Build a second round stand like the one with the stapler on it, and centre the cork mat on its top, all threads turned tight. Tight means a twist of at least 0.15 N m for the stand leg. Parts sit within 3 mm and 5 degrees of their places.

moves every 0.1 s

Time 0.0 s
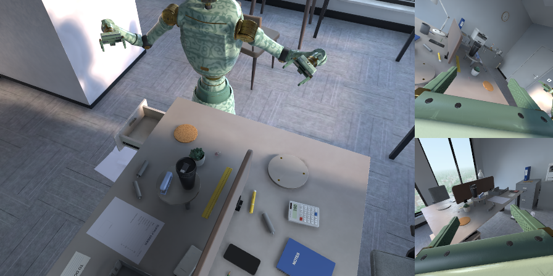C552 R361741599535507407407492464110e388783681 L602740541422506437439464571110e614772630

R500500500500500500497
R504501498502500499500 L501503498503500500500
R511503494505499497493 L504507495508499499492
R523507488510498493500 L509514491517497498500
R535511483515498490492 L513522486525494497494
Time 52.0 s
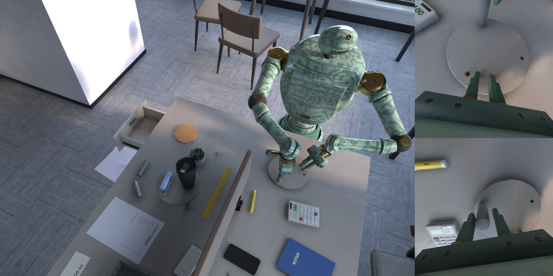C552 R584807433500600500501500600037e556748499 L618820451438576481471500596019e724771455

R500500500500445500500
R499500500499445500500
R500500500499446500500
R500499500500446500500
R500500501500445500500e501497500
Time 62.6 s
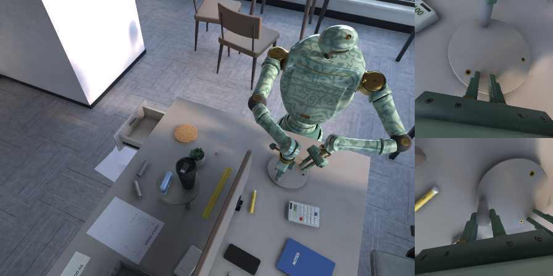C552 R584807433500600499560500580026e557750500 L618820451438576481472500596019e724771455

R500499500501517500500
hold
hold
R501499500500501500512
hold
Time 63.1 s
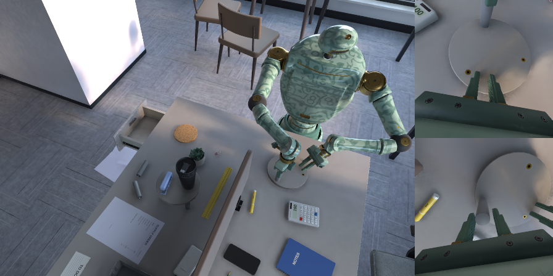C552 R584807433500600499570501571037e557751500 L618820451438576481472500596019e724771455

R500499500501500500500
R497500502501488499500
R495501503500473500500
R495501503499466500500
R499500501500465500480
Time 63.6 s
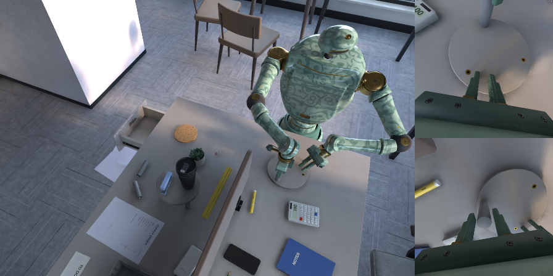C552 R583807434500600500538500593037e555749500 L618820451437576481472500596019e724771455

R500499500500476500500
R500500500500490500500
hold
R500500500500501500500
R500500500500512500500
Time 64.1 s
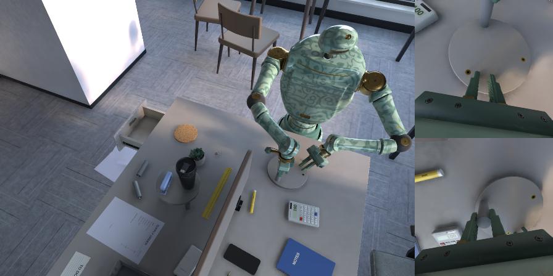C552 R583807434500600500525500597025e555748500 L618820451437576481472500596020e724771455

R500500500500526500490
R500500500500533500500
R500500499501534500500
R500500499501525500500
R499500499500511500500
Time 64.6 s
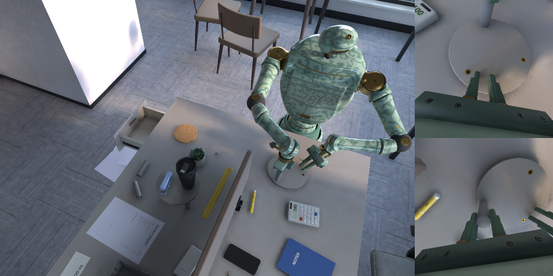C552 R583807434500600500567500574025e555750500 L618820451437576481472500596019e724771455

hold
hold
L501504501
L501501501
L503496501
R499499500 L504490502
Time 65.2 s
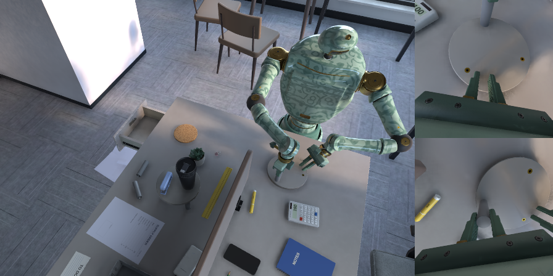C552 R582807434500600500568501573025e555750500 L618819452438577481471500596020e724770455

R500498501 L507482502
R500494501 L509477503500500500503
R501488501 L511476505500502499500
R501481501501500499500 L512475506499504497500
R499475502 L510476507499507495500
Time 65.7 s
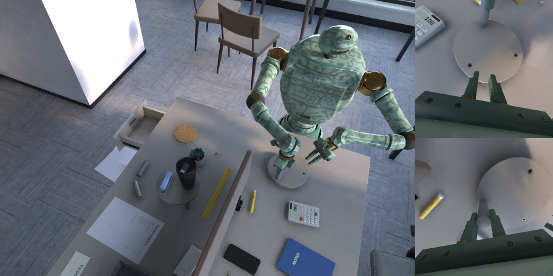C552 R582802434499600500569501573025e554748500 L624807454440578483475502597023e729763454

R497472505 L508477508498511493507
R493474512 L506479508497514492500
R489478519 L504480509498516491504e492475490
R483482527 L501481509498518491500
R480486532 L497482509498518492505
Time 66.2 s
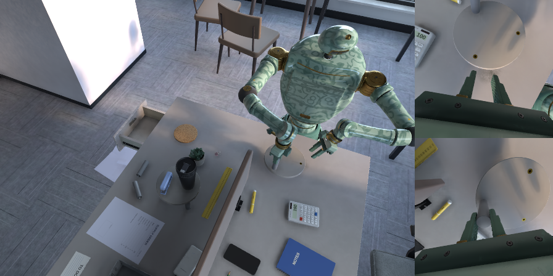C552 R576790443499600499569501573025e544741505 L626796458450586495505509599039e726751449

R479487534e468500525 L490484509499517493500
R478487535 L483487508499517493504
R478488535 L475490509500517493500
R478488534 L469491509500517494504
R478488534 L466492508500517495500
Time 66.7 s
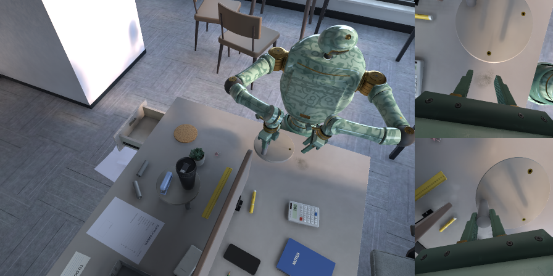C552 R564784461500600499569501573025e528740520 L614790463462592509538507592047e708743443

R478488535 L465492508500517496504
R479488535 L465492508501516496500
R479487535501500500500 L465492508501516497503
R478487535 L469493507501515498500
R478488534 L475494506501512498500
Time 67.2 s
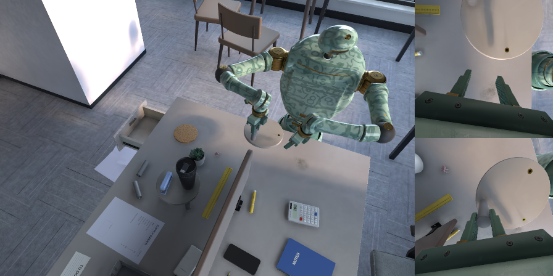C552 R552778480499600499568501573025e516737538 L596786467473594521564501577054e684738443

R479488534 L482496504501508499500
R479487535 L489497503501505500500
R479487534 L495498501500503500500
R479488533
R480489532
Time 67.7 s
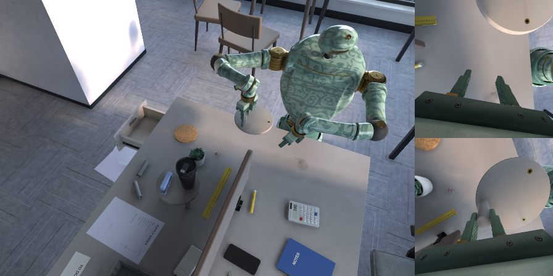C552 R540773498500600499568501573025e510734559 L591785468476594524570500572054e676736445

R482489529
R487491522
R492494514 L501499501
R496496506
R499498502
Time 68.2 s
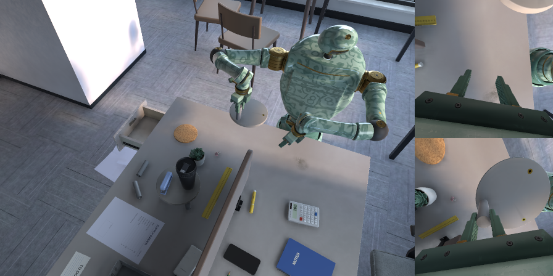C552 R535770507500600499568501573025e509733571 L591785468476594524570500572054e677736445

hold
R501498501501500499500
hold
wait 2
B496497501
B489491504
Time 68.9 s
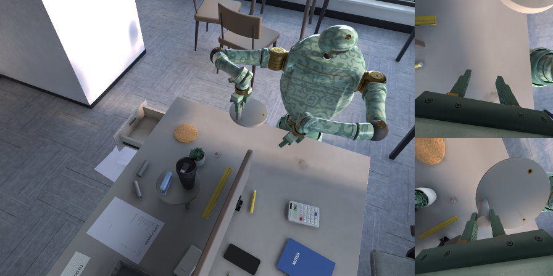C552 R535770507500600500569500573025e509733572 L591785468476594524570500572054e677736446

B481484507
B474479509
B468474512
R501498502501500499500 B465471513
B464470513
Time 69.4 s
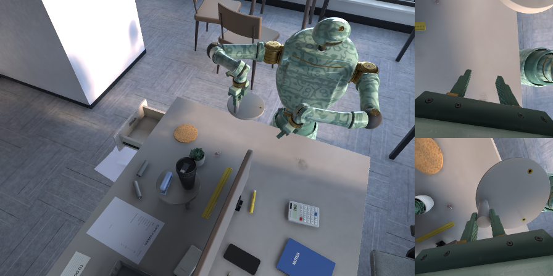C552 R532770521500600500566500575025e504733584 L590785484475594523567500574054e676737465

R500499501 B465471513
B467473512
B472477510
B478482508
B486488506
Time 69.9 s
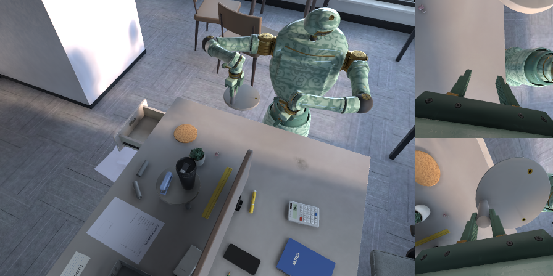C552 R528770537500600500562500578025e498733599 L587785503474594521564500577054e675736487

B494495502
B496495502
B493488506
L500499502 B488478510
L499499503500500500500 B483470513
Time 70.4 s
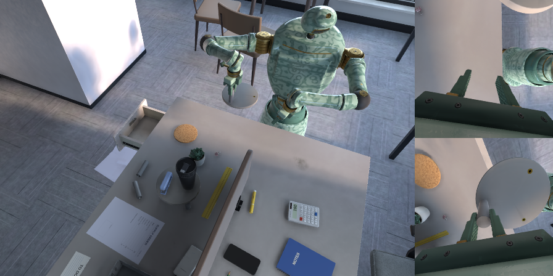C552 R526770540500600500561500579025e493733602 L586785507473594521562500578054e673737494

B481466515
L500499501 B481465516
B481467516
B483471514
B488478510
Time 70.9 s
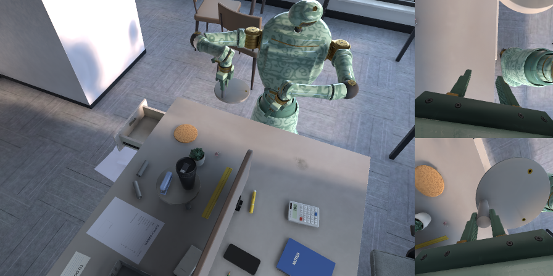C552 R516770549500600500556500583025e480733609 L578785519472594520558500582054e665737511

B493487505
hold
hold
B500499501
B499497502
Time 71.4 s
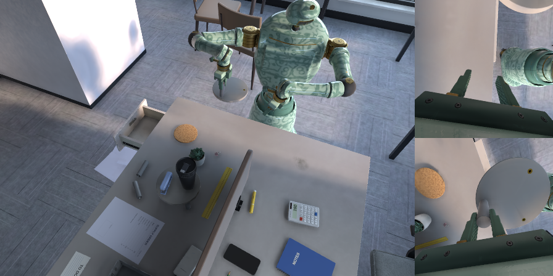C552 R514770551500600500555500583025e478733610 L576785522472594520557500582054e664737514

B498496502
B497496502
B497495502
B497494502
R500498501 B496494503
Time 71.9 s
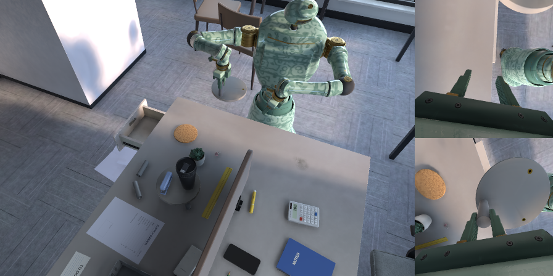C552 R512770552500600500555500584025e476733611 L574785524472594519556500583054e663737517

B496493503
B496492504
B495492504
B495492504
B495491504
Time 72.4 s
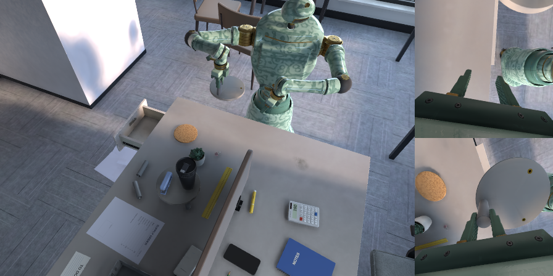C552 R510770554500600500554500584025e473733612 L572785527472594519555500584054e661737521

B495491504
B495491504
B495491504
B494491504
B494491504
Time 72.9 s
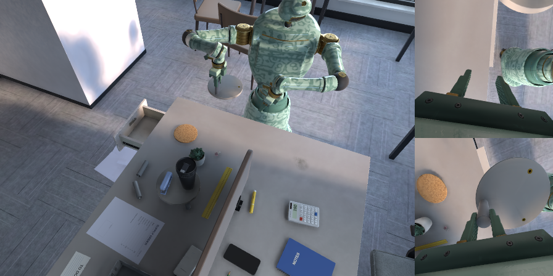C552 R507770556500600500552500585025e469733614 L570785530471594518554500584054e658737525

B495491504
B495491504
B495491504
B496492504
B496493503
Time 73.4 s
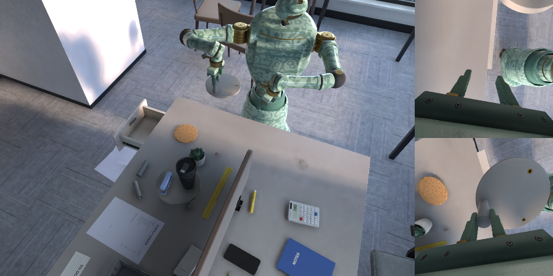C552 R504770559500600500551500586025e465733616 L568785533471594518552500585054e656737530

B496494503
B497494503
B497495502
B498496502
B498496502
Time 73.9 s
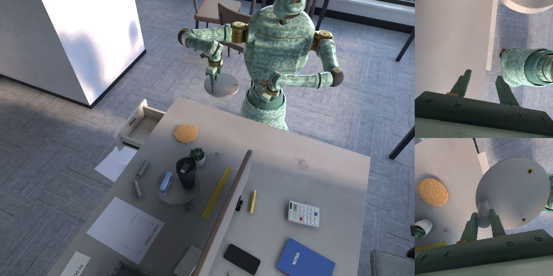C552 R503770560500600500550500587025e463733617 L566785535471594518551500586054e655737532

hold
B499498501
hold
hold
hold
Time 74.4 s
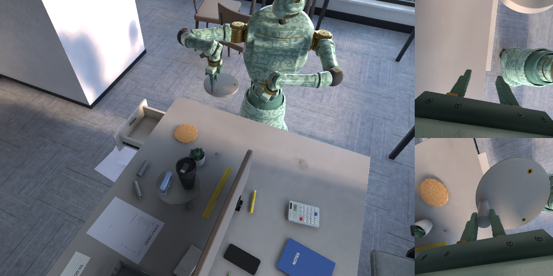C552 R502770560500600500550500587025e462733617 L566785535471594518551500586054e654737533

hold
B499499500
hold
B499498501
B499498501
B499498501
